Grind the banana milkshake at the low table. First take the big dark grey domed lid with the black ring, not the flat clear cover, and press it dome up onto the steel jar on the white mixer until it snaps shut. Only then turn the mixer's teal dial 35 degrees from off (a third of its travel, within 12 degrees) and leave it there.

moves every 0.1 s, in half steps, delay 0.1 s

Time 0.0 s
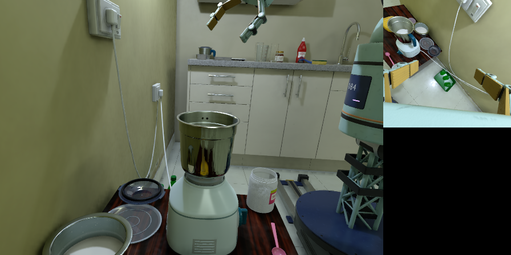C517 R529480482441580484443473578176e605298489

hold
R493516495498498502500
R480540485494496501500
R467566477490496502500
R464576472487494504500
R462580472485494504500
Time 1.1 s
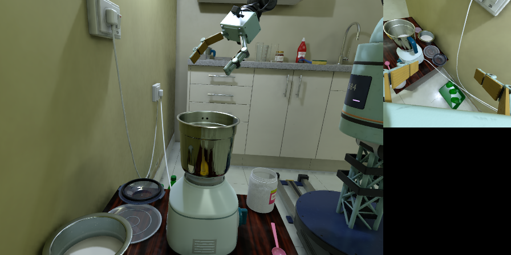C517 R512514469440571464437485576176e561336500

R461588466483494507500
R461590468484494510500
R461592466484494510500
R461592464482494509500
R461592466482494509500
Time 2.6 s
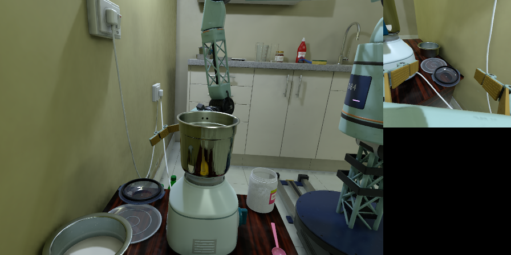C517 R478587442435532431427501569176e524442502

R462562468497502506500
R468548469
R481526481
R493508495502504500500
hold
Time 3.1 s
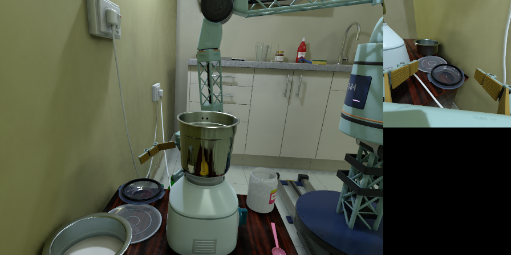C517 R472598436435529430427500569176e523455496

hold
hold
hold
R493512493
R484526485
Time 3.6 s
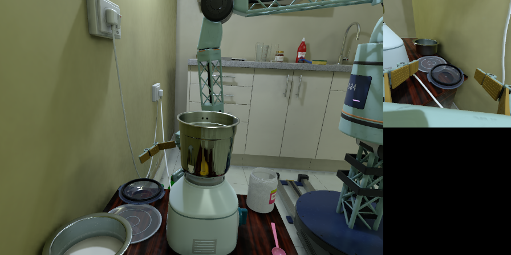C517 R471599436434530431428500569176e523455495

R477540478
R473542476
R473544476
R473538478
R479532481
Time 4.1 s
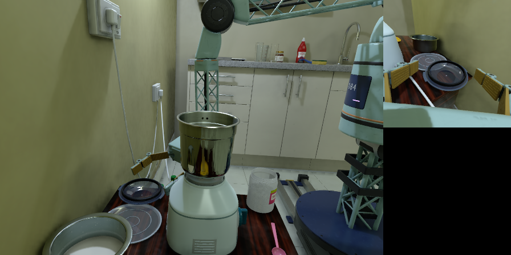C517 R464609429435529430427500568176e523467488

R482524483
R486516486
R490512488
R495506493
hold
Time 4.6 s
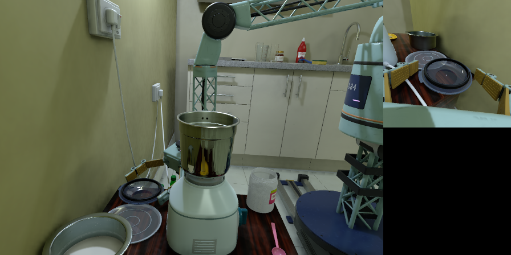C517 R461614426434529430427500569176e524471484

hold
R500500500500502500460
hold
hold
hold
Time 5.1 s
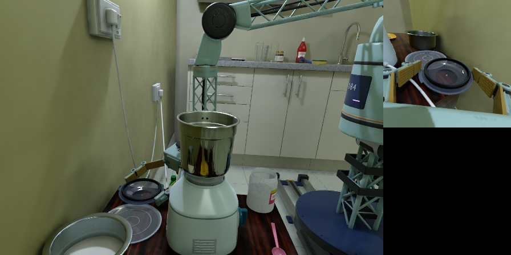C517 R461614426434529431428500569155e524471483

hold
hold
hold
hold
hold
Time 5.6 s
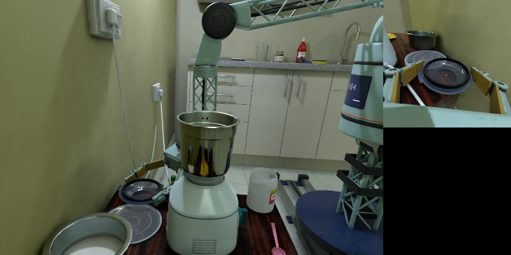C517 R461614426434529431428500569151e524471483

hold
hold
hold
hold
hold
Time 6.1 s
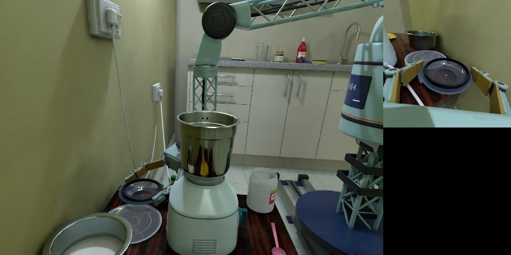C517 R461614426434529431428500569151e524471483

hold
R507472505503498496500
R517446511507496491500
R529444511515492480500
R540462506520488473500
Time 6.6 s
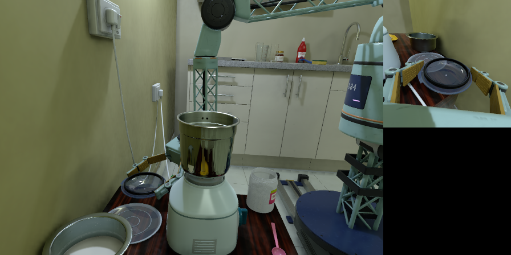C517 R464605428436537432427501569151e522456484

R545476507525484469500
R547482507527484470500
R547486509529484470500
R547484513533486473500
R546482515534486475500
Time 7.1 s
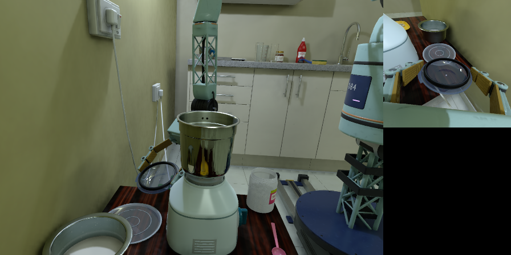C517 R477601430456565438421504561151e521428482

R544476517536486477500
R542470517536486479500
R538462516538486480500
R532452515539486484500
R528444513541484486500
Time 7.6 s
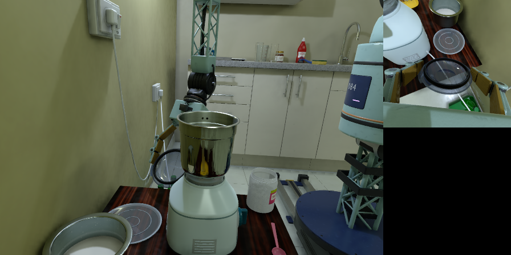C517 R487592435473586457414499551151e524402471

R523436508540484490500
R522430501540484492500
R519424497539484494500
R517420493541484494500
R516420488541482496500
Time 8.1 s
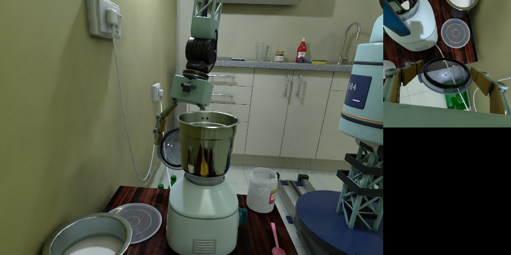C517 R493573435482597484407489536151e534376452

R519420485541482498500
R519420483538482500500
R521422481538482502500
R518424478538484502500
R518430478538484502500
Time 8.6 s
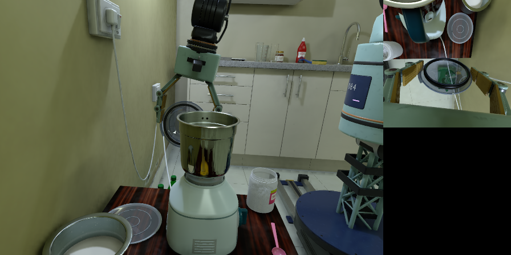C517 R497552431481597512403479514151e547357430

R518434478540484502500
R516436476540484502500
R514440476540484502500
R514446478540486504500
R514454478540486504500
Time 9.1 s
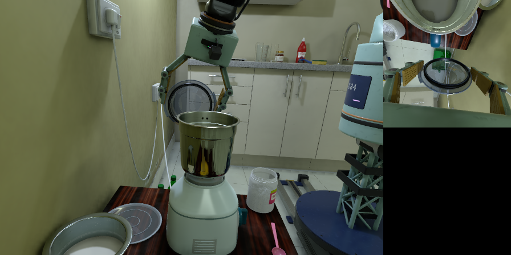C517 R501535425475589539403476492151e560350410

R512458478542486504500
R510462477542486506500
R510468475541486508500
R508472475541488508500
R506474475541488508500
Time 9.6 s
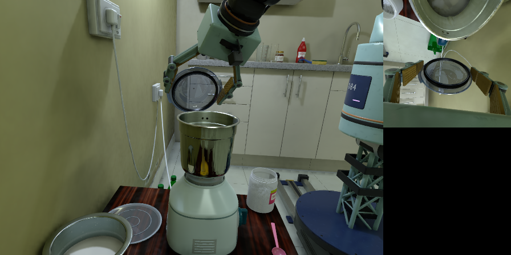C517 R503526419465570562407478471151e567356390

R506478473541488508500
R507480469541486512500
R505484466541486512500
R506484464540486514500
R506486458538486514500
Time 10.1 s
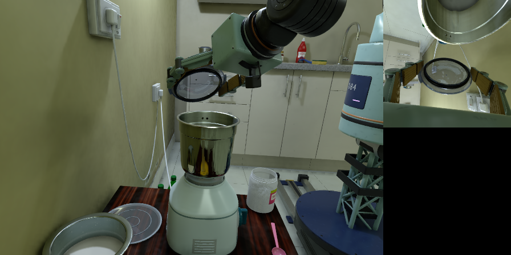C517 R505520412452543576412484454151e572371370

R509490455538486516500
R511494453538484516500
R512496449538484518500
R517498446536484518500
R517502444535482520500
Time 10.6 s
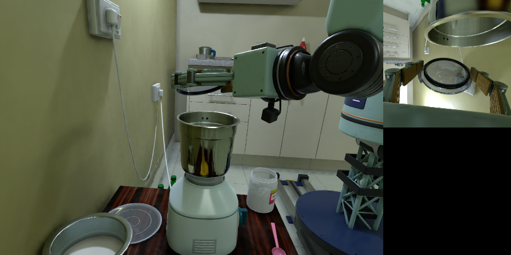C517 R508518399439512578421490440151e578393353

R519506442535482520500
R521512441535480520500
R523520443533480521500
R522526449531480521500
R509532467526484518500
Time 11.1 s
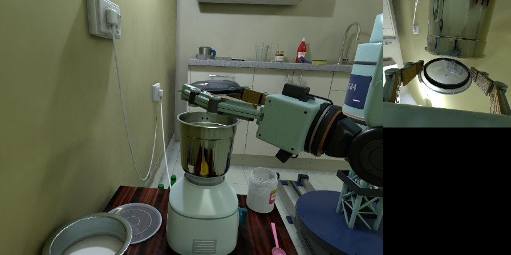C517 R513522384428481567432497427151e584421340

R498534486518486513500
R494524499511490508500
hold
hold
hold
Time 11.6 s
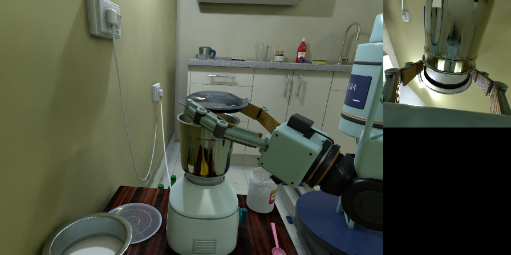C517 R513526382425470560438500422151e582434340

R489512504
R480526509500502500500
R485530508
R495526503
R500526502
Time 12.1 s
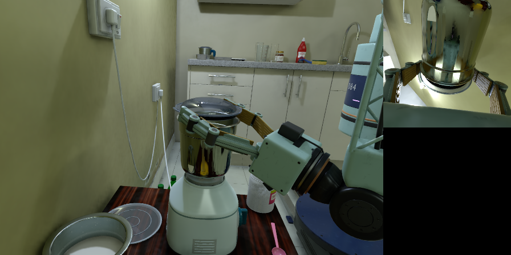C517 R510532384427470561436500423151e580440342

R500524500
R500514500
hold
hold
hold
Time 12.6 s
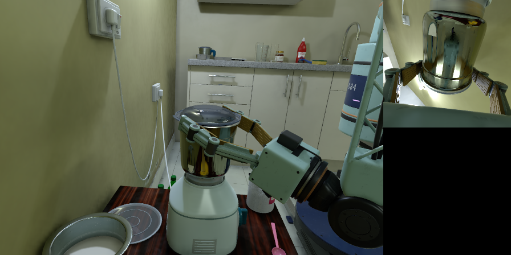C517 R510535384426471560437500422151e580442342

R500500500500500500524
hold
hold
hold
hold
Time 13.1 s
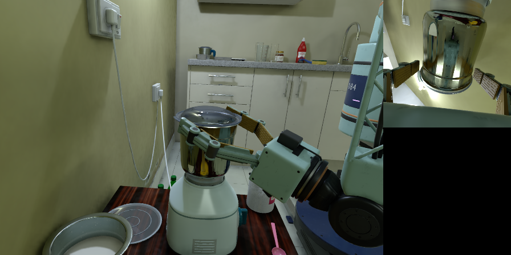C517 R510535384426471560437500422175e580442342

hold
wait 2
R512476490500500498500
R523450479499500496460
R527434482492500487460
R522438491490502476460
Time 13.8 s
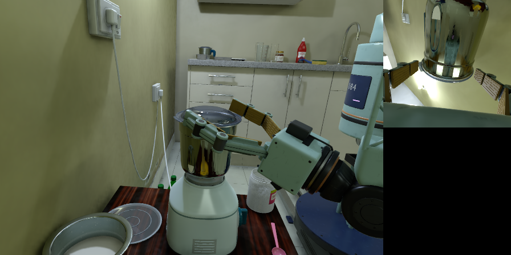C517 R514527381424475560438502421165e584430339

R514452504487502470460
R504474511483500467460
R500488516483498467460
R496494514481498467460
R495496509481494467460
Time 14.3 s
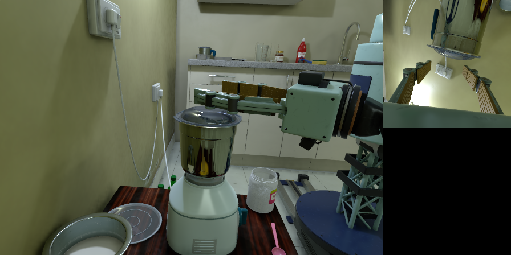C517 R515520384419505558443508419093e589398342

R496492501479490466460
R496492497479488466460
R495490495479488466460
R494492497481488467466
R496492499481488467500
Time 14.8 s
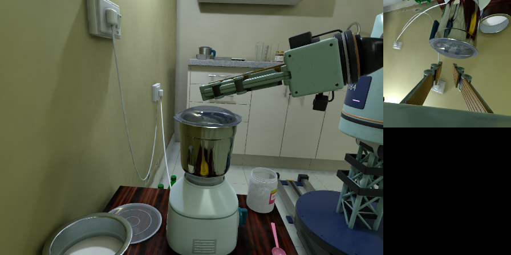C517 R514518383418537545455509411021e590370354

R494494501481490465500
R493494503481492465500
R493492503481492465500
R493490503482490463500
R493488503479490464500
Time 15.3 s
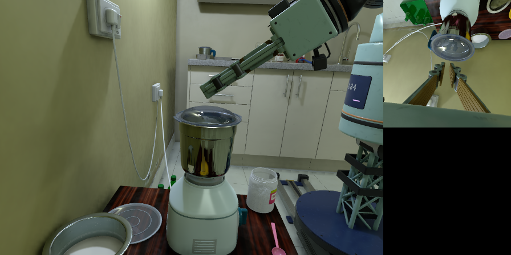C517 R513517384430565530465507406016e588346374

R494490501479490466500
R494500499482490471500
R494514499485490477500
R494530497490492486500
R496540499
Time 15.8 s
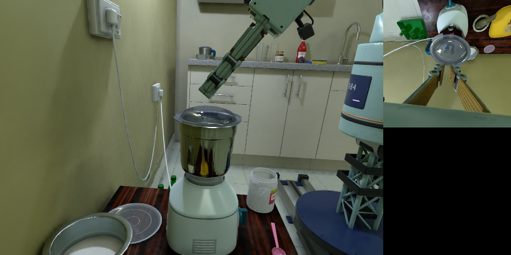C517 R512518384444581516474501403016e584336390

R498536500
R498526502
R496520501
R494526501
R494526501
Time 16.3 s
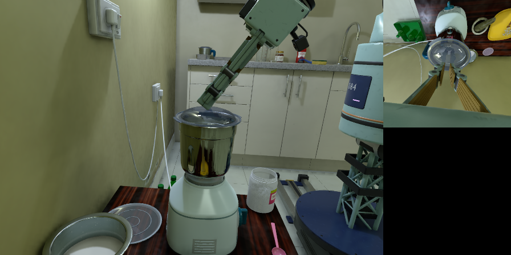C517 R511523383444581515474500403016e581340388

hold
hold
R498510502
R504494499
R523476497
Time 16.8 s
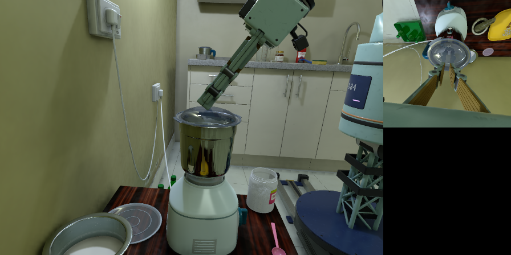C517 R511523383444582515474500403016e581340389

R546460493502498502500
R571470489505494505500
R590494484509492507535
R596522483512490512500
R592542484512488514500
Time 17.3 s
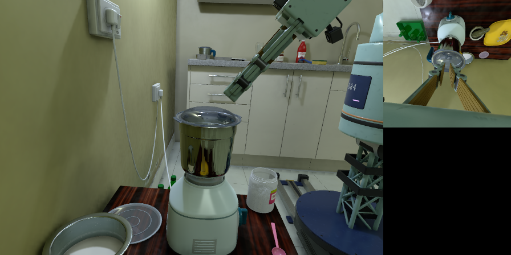C517 R531519380439578515480503402025e594336379

R577564488510488516500
R564578494508490515500
R545588499506492515500
R530588503506494515500
R521588507504494513500
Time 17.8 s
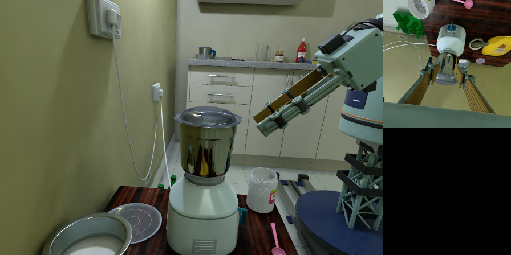C517 R545537378428569513488507401051e596358357

R519588509502494512500
R515588510500496512500
R515588508500496512500
R517586509498496514500
R519584507498494514500
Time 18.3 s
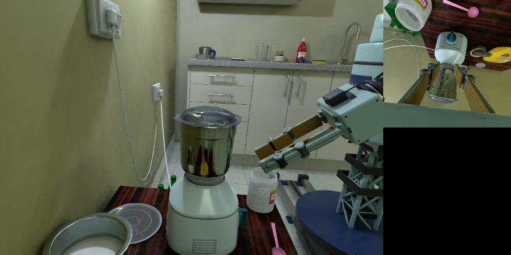C517 R550562381420559511491507401051e594402337

R519580507496494514500
R521580507496494516500
R521580505496492516500
R523580508496492516500
R523580508496492516500
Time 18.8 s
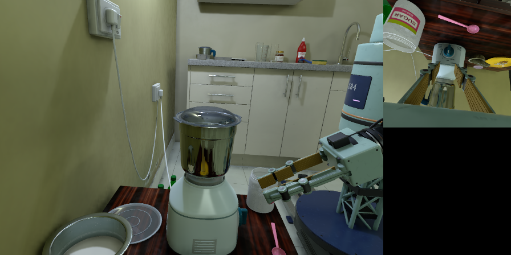C517 R555584383412548505496502400051e599441328

R523582506496492516500
R521578507498492514500
R517568507498492512500
R511542506
hold
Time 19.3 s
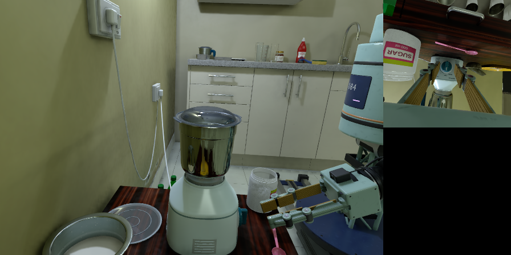C517 R560602384407537499501500400051e608473327

hold
hold
R476506498500500500483
R454512497
R445514500
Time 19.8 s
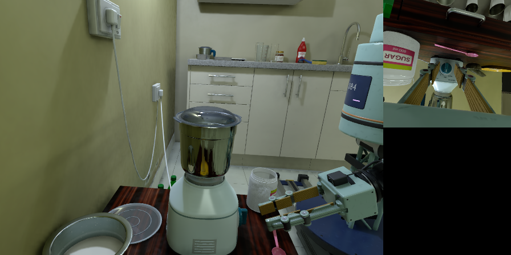C517 R555603384407537499501500400044e602472331

R452512499
R458512498500496498500
R466510497
R482506499
R494502501
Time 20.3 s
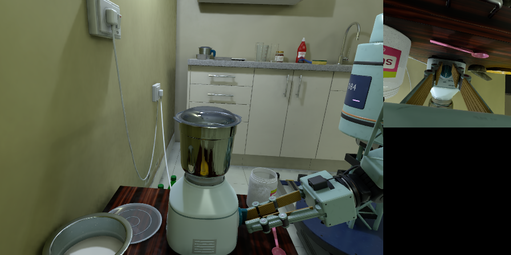C517 R545606384407537498502501400034e590472338

hold
R500500500498500500466
hold
hold
hold
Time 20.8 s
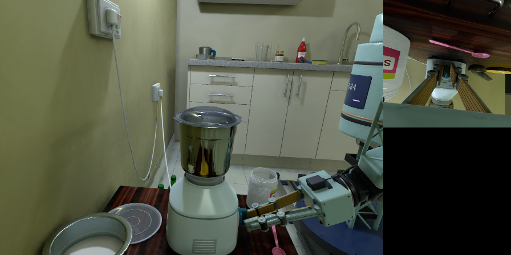C517 R545606384407537498502500400012e590472338

hold
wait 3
R500500498492500499500
R500500498484500500500
R500500498476500500500
R500500498470500499500
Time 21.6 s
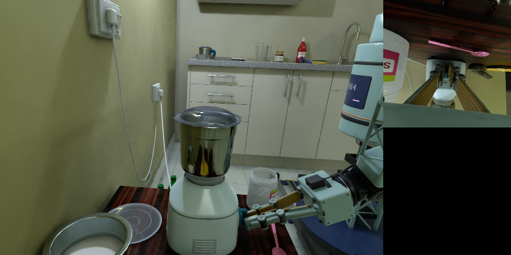C517 R545606384407537495502492400012e587473340

R501500496468500499500
R501500496470500499500
R501500496470502499500
R501498496468502497500
R501498496468500497500
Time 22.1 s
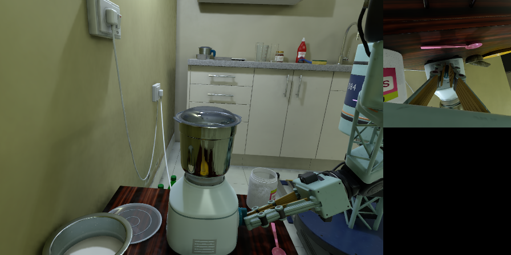C517 R545606383408534484503463407012e581479347

R501498496470500499500
R501498496474500500500
R500498498480500499500
hold
R500500498498500500500
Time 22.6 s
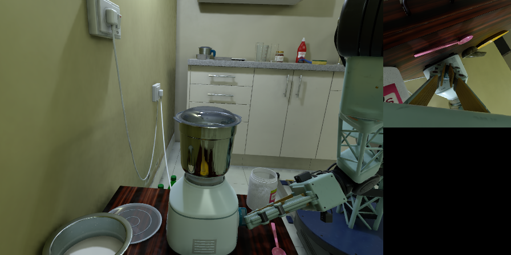C517 R546606383408530475502441419012e577484353

hold
hold
R500500498500500500511
hold
hold
